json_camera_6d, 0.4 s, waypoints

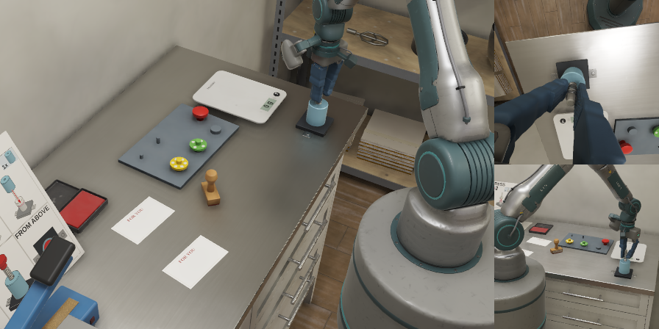R 181 -178 1675, -7 75 65, -76 39 -53, 16. Camera 1965, 7 -75 -66
{"arm": {"position": [0.181, -0.178, 1.675], "rotation": [0.651, 0.531, -0.542, -0.756, 0.389, -0.527], "gripper": 0.016}}

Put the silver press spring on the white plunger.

{"arm": {"position": [0.180, -0.178, 1.675], "rotation": [0.651, 0.531, -0.542, -0.756, 0.389, -0.526], "gripper": 0.026}}
